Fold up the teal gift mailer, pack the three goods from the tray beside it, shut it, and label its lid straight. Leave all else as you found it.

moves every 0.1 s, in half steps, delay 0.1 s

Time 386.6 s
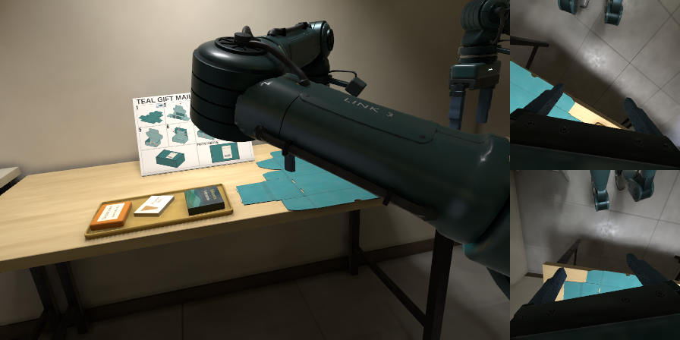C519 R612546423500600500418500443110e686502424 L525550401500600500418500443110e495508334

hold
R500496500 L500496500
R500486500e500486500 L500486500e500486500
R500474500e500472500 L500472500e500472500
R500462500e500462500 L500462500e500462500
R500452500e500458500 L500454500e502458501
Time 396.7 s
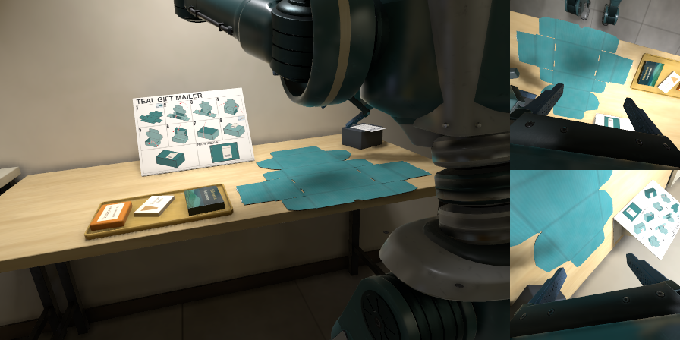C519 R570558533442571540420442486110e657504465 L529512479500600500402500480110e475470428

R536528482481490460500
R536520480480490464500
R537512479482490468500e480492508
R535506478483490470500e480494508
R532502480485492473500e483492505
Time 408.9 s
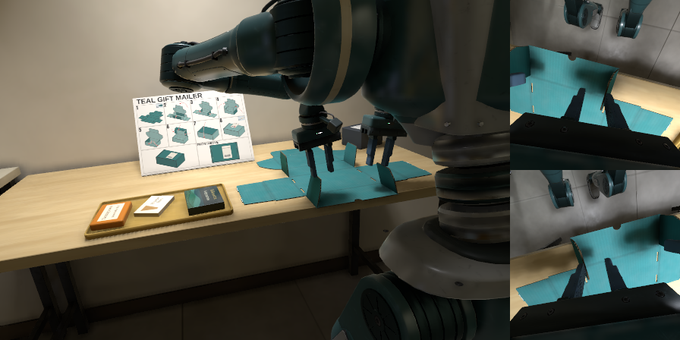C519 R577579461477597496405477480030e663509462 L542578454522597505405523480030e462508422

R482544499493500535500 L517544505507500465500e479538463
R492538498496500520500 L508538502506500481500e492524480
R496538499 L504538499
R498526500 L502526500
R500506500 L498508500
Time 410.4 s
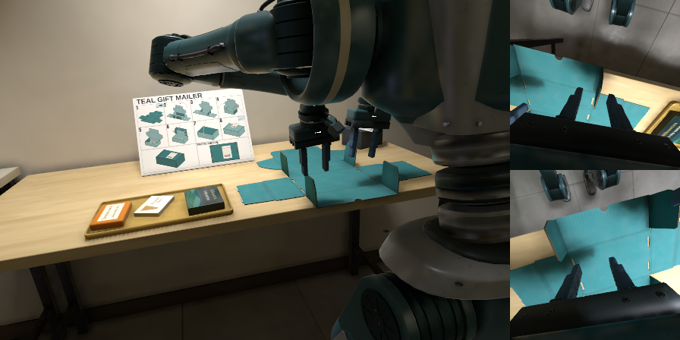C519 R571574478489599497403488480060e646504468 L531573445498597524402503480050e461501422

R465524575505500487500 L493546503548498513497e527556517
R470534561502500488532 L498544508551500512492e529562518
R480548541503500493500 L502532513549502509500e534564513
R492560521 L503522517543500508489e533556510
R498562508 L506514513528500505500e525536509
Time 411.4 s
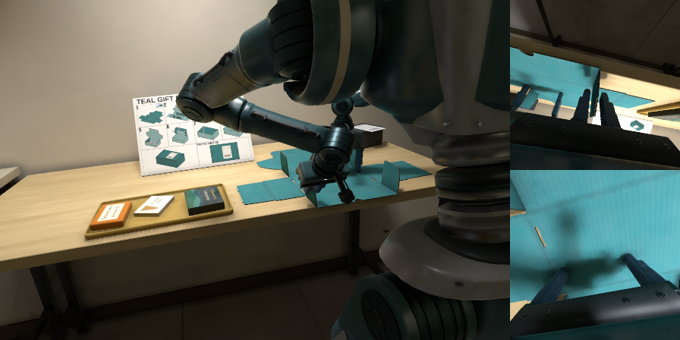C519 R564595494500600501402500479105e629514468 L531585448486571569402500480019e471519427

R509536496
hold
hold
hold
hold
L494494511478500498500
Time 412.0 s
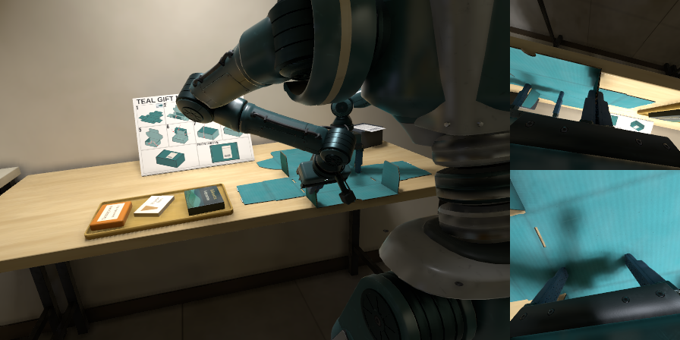C519 R564595494501600502402501479104e628514468 L531585448486570570402501480002e471519427

L490486520456500494507
L489484524447500492500e467426492
L488484528451500493500e476430495
L489484535465500493500
L490484541480500496500
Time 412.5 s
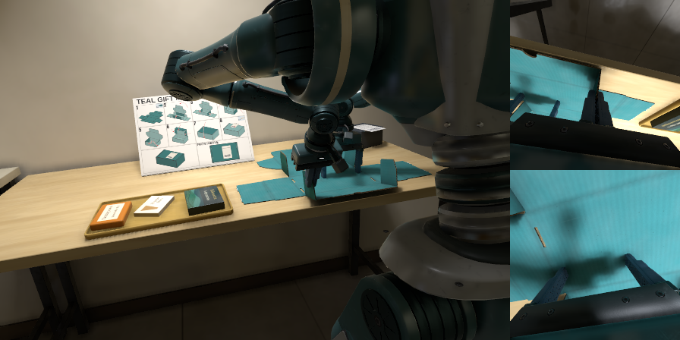C519 R564595494501600502402501480104e629514468 L530581452493592537402500480003e464504425

R509536494496498501500 L489486547
L490490553500498500500
L490498553
L488504553
L488510553
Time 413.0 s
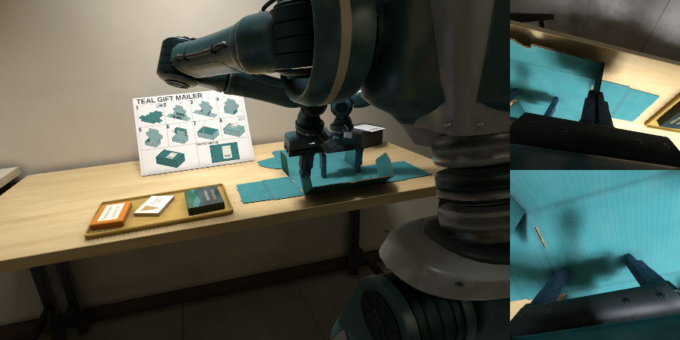C519 R564595494501600502402501481104e628514468 L528578461494595531402500481003e464501425

L488516551
L491522547e512506510
L492530543e512510510
L492538533e511516508
L494546521502500500500e511524506
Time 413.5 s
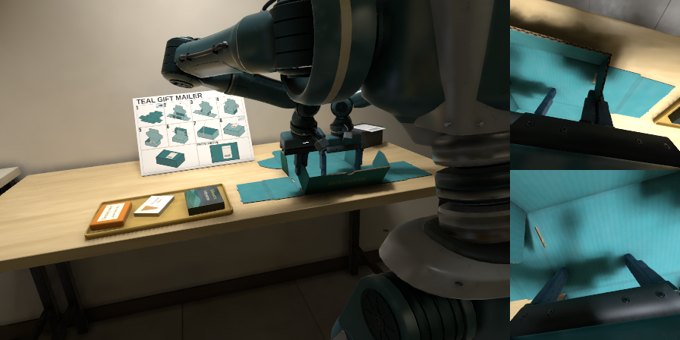C519 R564595494501600502402501481104e628514468 L526582472494595532402500480003e466502427

L495552515e511524506
L495554513e513528507
L498552512
L496544509502500500510
L497540507504498501505
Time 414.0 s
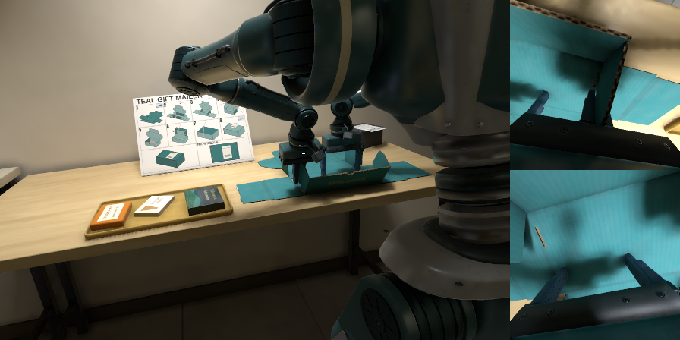C519 R564595494501600502402501481104e628514468 L526590476494595531402500480004e468506428

L495536503504498503520
L496534501
L494532501504500503540
hold
L492532500506498503540
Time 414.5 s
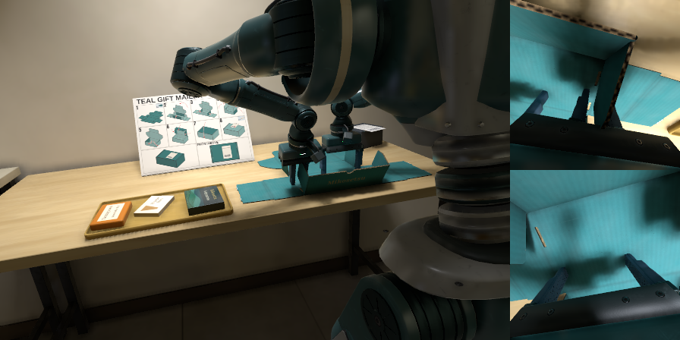C519 R564595494501600502402501481104e628514468 L526590477495595531402501481031e469506429

L492532500506498503534
L494530501506500503540
L493530503504500503537
L493530505504500503540
L492532509506500503535
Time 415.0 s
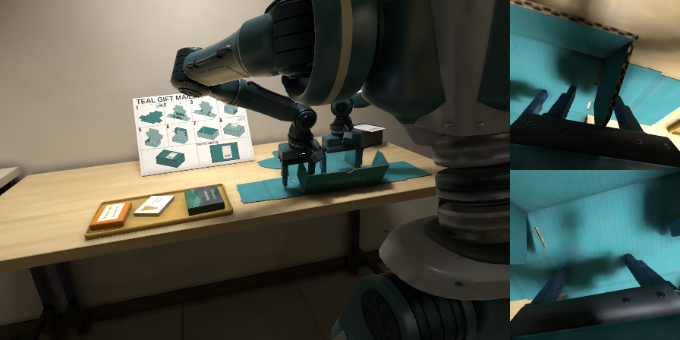C519 R564595494501600502402501481104e628514468 L525590478494595531402500480076e469506429

L492534511
L493544507
L494554499
L496554491
L494552487504500503500
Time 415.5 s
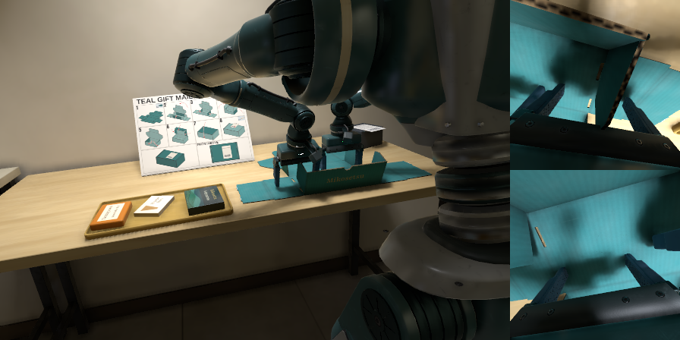C519 R564595494501600502402501481104e628514468 L525592481495595531402501480107e470507429

L494550487
hold
L494546489
L494540491
L493532495
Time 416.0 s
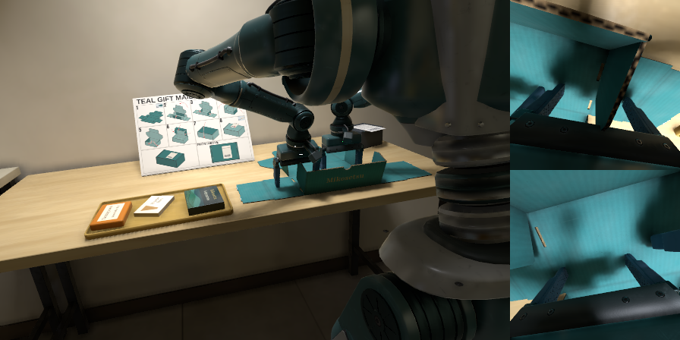C519 R564595494501600502402501481104e628514468 L525592481495596529402501480107e470507430

L493530497
L492532498
L493540497
L495548495
L496548491e504520499
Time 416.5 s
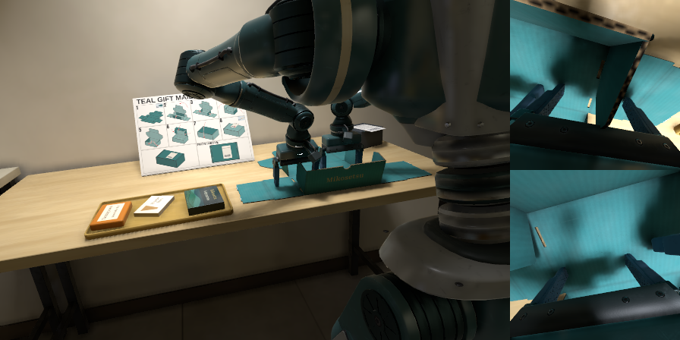C519 R564595494501600502402501481104e628514468 L524592483494595530402501480107e470508430

hold
hold
hold
L494536489
L493530493
L494528497
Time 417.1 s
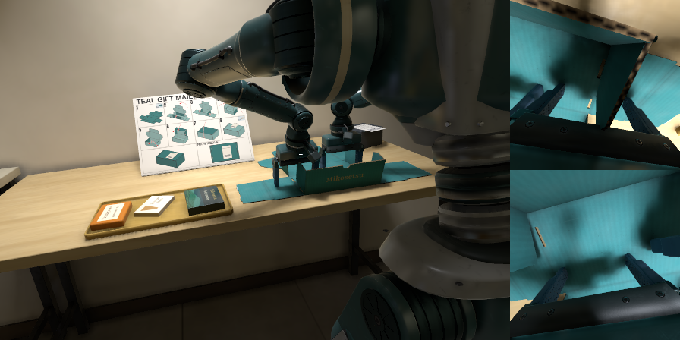C519 R564595494501600502402501481104e628514468 L524592483495595529402501480107e471507430

L494528499
L494536497
L497546495
hold
L498544489
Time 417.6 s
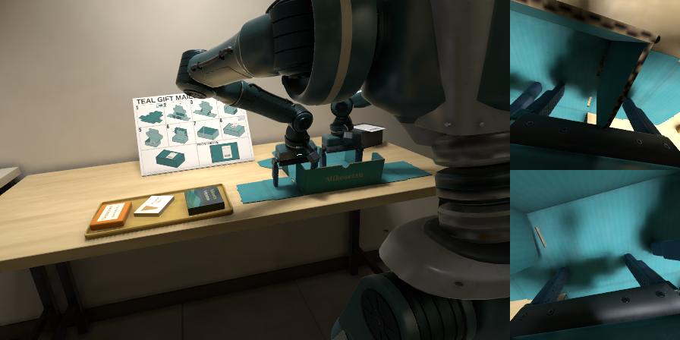C519 R564595494501600502402501481104e628514468 L524593484494595530402500479107e471508430

hold
hold
R507514495
R505494497498498502500
R500474500500500502500e509478506
R500456502504500503500
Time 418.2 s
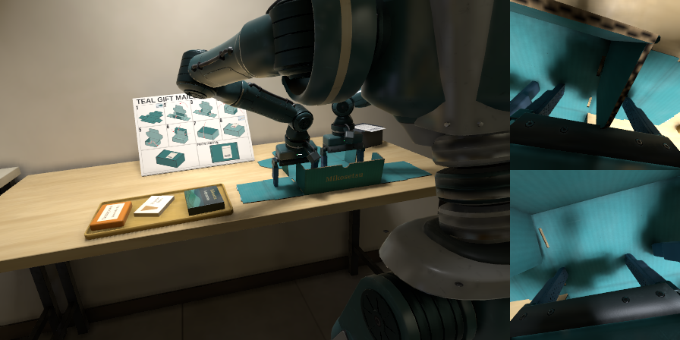C519 R565592494501600502402501480105e630512469 L524593484494595530402500480107e471508430

R521468496514500503500
R545486488524502505500
R558498483527502507500
R565502482531502508500
R564504494531502506500
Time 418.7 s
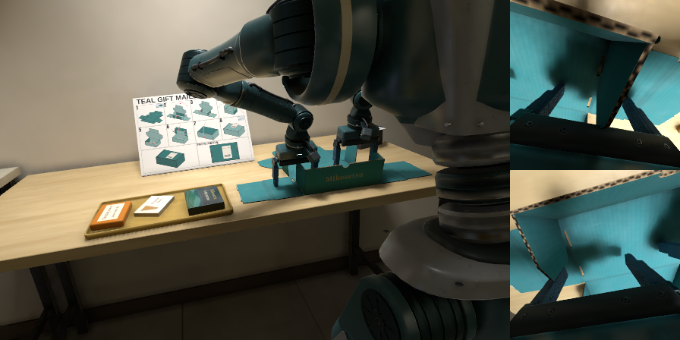C519 R577587490496597523402500481105e647507468 L524593484494595530402500480107e471507430

R560504505529502506500
R537504507518500503500
R511504504506500501500
hold
hold
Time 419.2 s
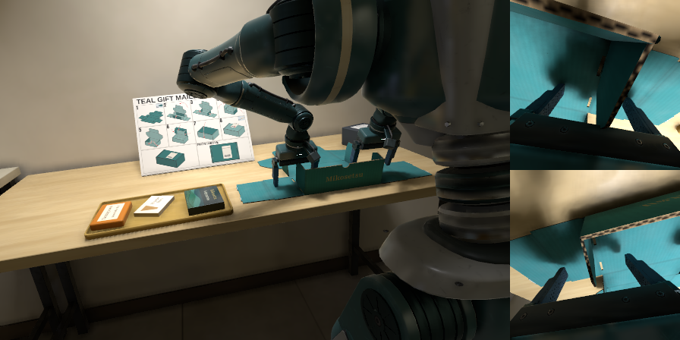C519 R585587490493593537402500482105e656507465 L524593484494595530402500480107e471507430

hold
hold
R498504502
R497506504
hold
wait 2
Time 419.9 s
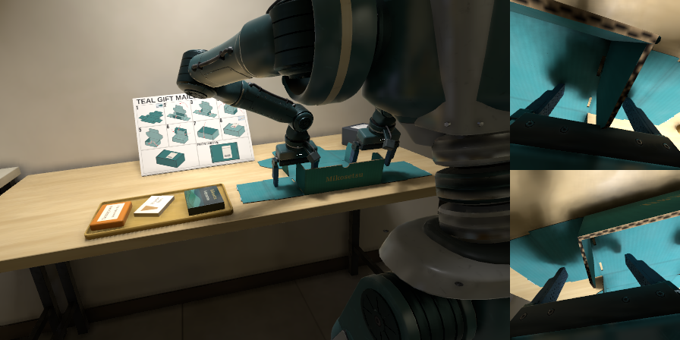C519 R585588490493593537402500482105e656507465 L524593484494595530402500480107e471507430

R500518500
R500532500e494510501
R500534502
R497528506
R498530510496500499500
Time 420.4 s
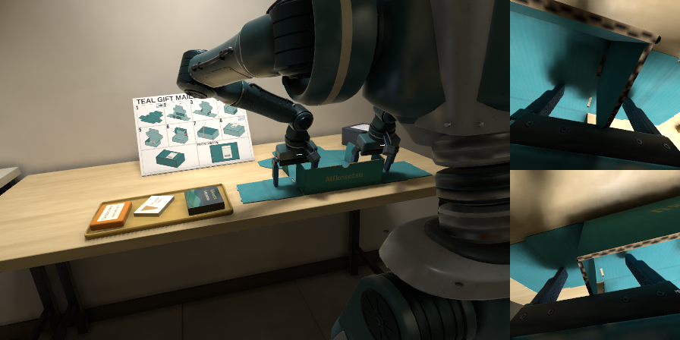C519 R584592490492593537402499482105e655509465 L524593484494595529402500480107e471508430

R499534516494500499500 L498540489
R501540518496502497500 L499526494
R501542515498502498500 L501510496510504502500
R502540509 L502496498510506502500
R505540507502500500500 L502486500
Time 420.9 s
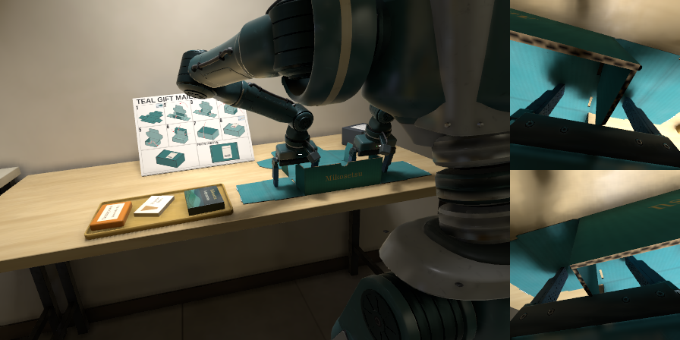C519 R583594492494595532402500482105e653510466 L524592483494595530402499481107e471508430

R505538505 L502492498e491490494
L501506494e496498497
L499520494e498506498
L500528498
L500534498
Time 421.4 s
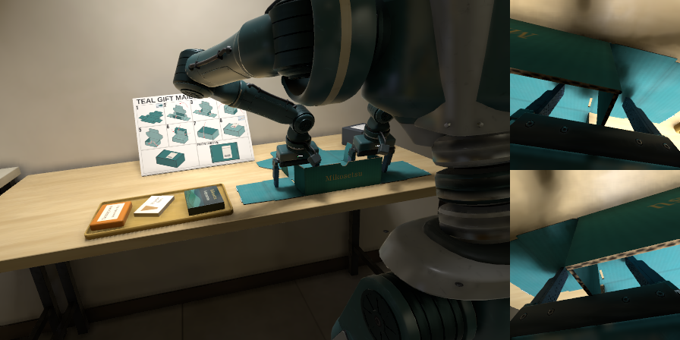C519 R583594492495595531402501483105e652509466 L524592482494594533402500482107e470507430

L501540496
L501542496
hold
hold
R502514502502498502500
R499490504
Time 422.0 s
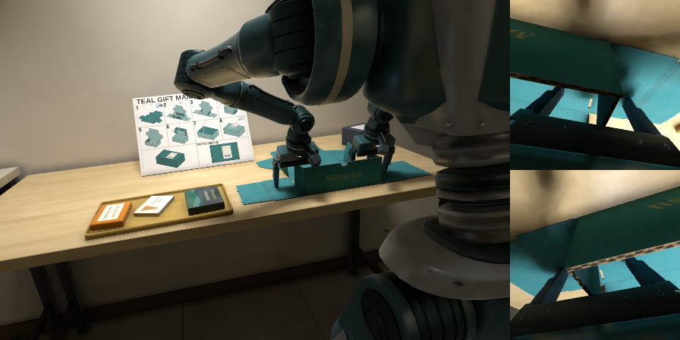C519 R583594492495595531401501483105e652509466 L524593482494594533402500482106e470508430

R497460518500498502500e506470503
R491434537498498502490
R490426553496498501500
R490426561494496501477
R490432571492496498500
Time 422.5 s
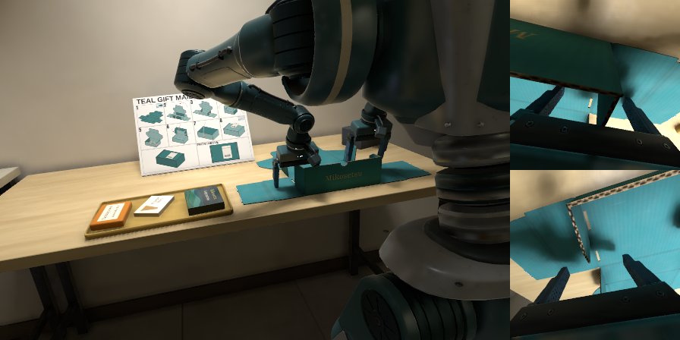C519 R582580500495596528402500481091e652500467 L524593482494594532402500482106e470508430

R487446579490498498477
R484468584490500498500
R482490584488500498480
R486526562482498497500e431516509
R491554539480500496491e432530505
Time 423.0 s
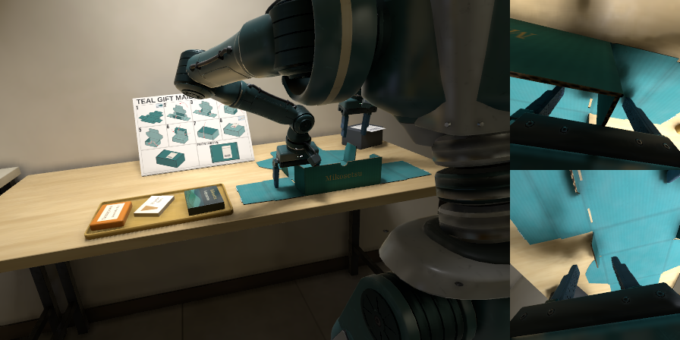C519 R579569520496598518402500480050e639500470 L524593482494594532402500482106e470507430

R492562521486500497500
R492556511492500498485
R491536504
R491520502
R493510503
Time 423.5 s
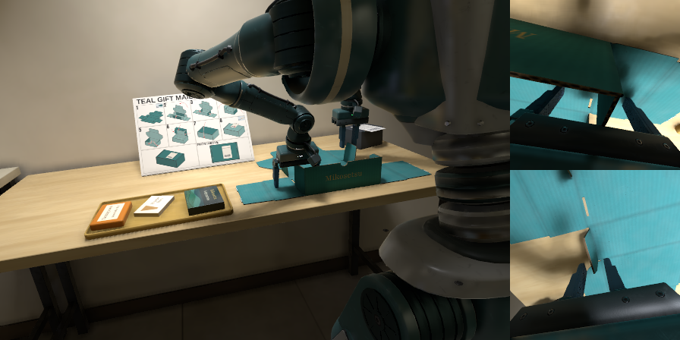C519 R577581524498600509402499480031e630507469 L524593482494594532402500482106e470507430

hold
hold
R499504504498500500469
hold
hold
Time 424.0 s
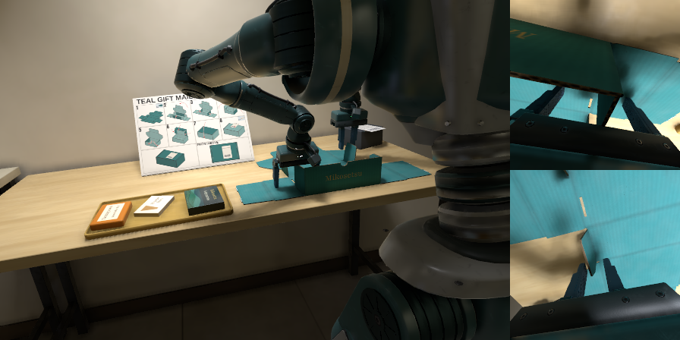C519 R577582524498600509402500480023e629507469 L524593482494594532402500482106e470507430

hold
hold
hold
hold
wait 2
R501496496518500503500
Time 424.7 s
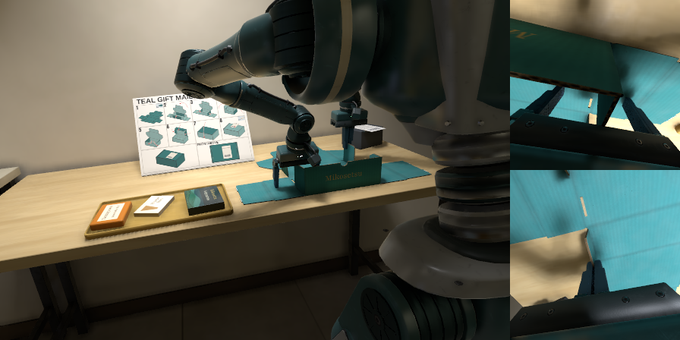C519 R577582524498600509402500480002e629507469 L524593482494594532402500482106e470507430

R505488487537502507500
R508486481545502511500
R508488479545502511500
R508490477545502509500
R509492475543500508500
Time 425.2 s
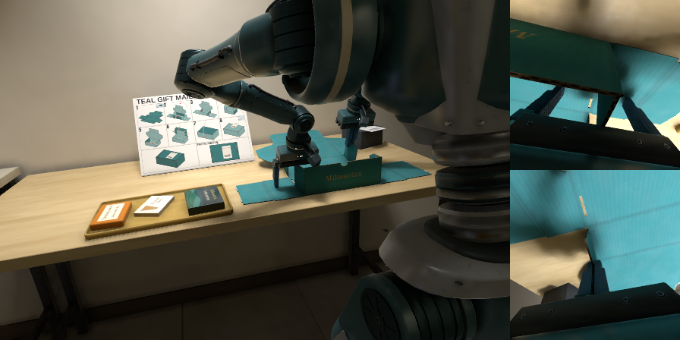C519 R578578518491589544402500480002e647501468 L524593482494594532402500482106e470507430

R510496471529500508500e532504492
R511500465511502504500e522502494
R508504459498500500500e513498496
R505508452486498497500
R504516448480498496500
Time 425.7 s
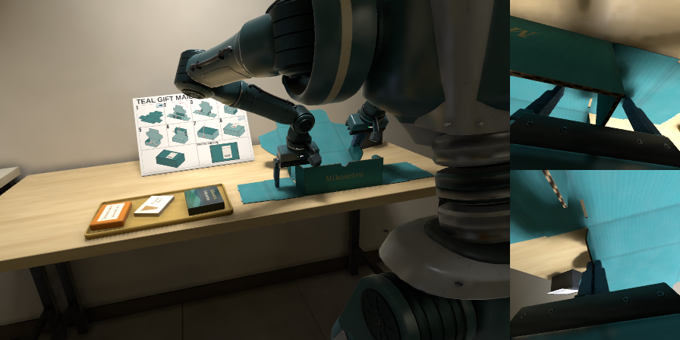C519 R580575510488578562402500481003e654502466 L525593482494594533401500484107e470508430

R504526448478496496500
R503536452478496496500
R505544454480496496500
R502542468484498497500
R499536482
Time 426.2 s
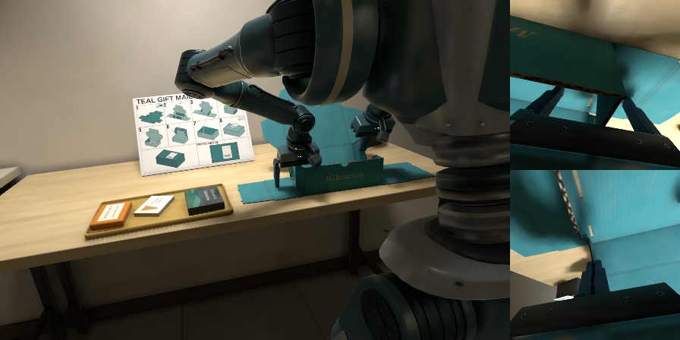C519 R582578500490583554402500481001e655503466 L525593482494594533401500484107e470508430

hold
hold
hold
R500526488502502500500
R502528478514506503500e494524499
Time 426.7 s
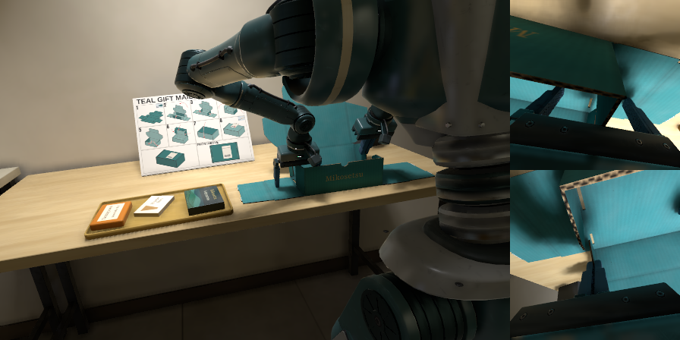C519 R582579498490583554402500481002e655504466 L525593482494594533401500484107e470508430

R503534472516504503500e496530497
R503538472510502502500e496530497
R505538476504500501500
R503532484500500500500
R502530488
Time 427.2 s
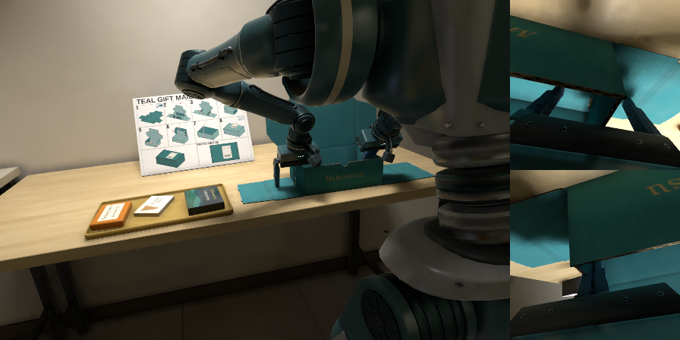C519 R583582493489573568401500484002e654510465 L525593482494594533401500484107e470508430

hold
hold
R502528488 L497532495502496498500
L498526498502498498500
L500518500
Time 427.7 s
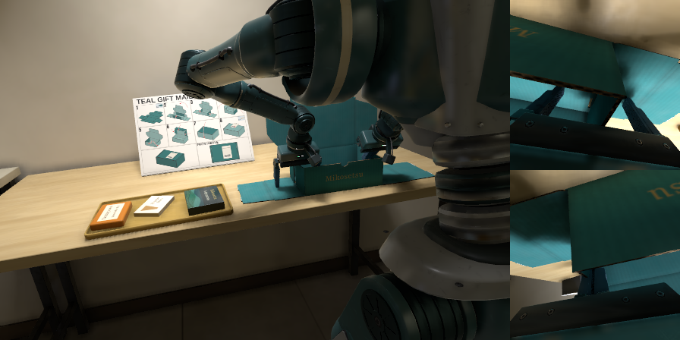C519 R583582493489572568401500484002e655510465 L525593482494594533401500484107e470508430

L502510502500500500460
L502508502500500500460
L502510502502500498460
L500510502502498498460
L500510500502498498460
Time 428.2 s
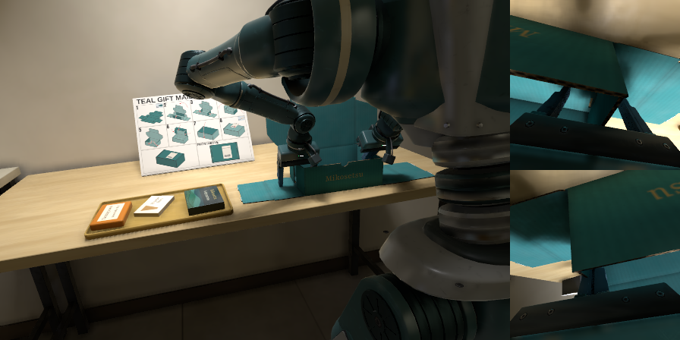C519 R583582493489572568401500484002e655510465 L525593482494594533401500484078e470508430

R502528488494500501500 L502510500502500500460
L502510500500500500460
L500510500500500500460
L500510500500500500460
L500510500500500500460
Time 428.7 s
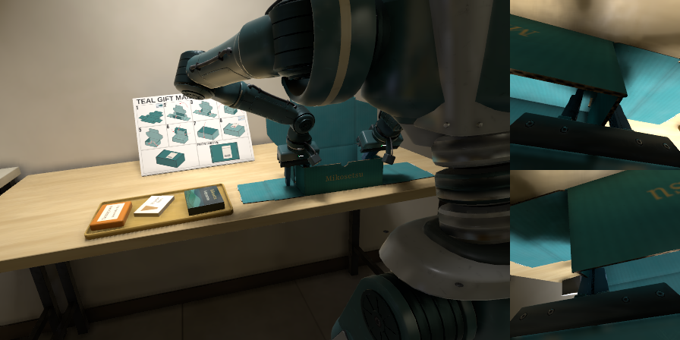C519 R583582493489572568401500484002e655510465 L525593482494594533401500484033e470508430

hold
hold
hold
hold
R502526490 L500510500
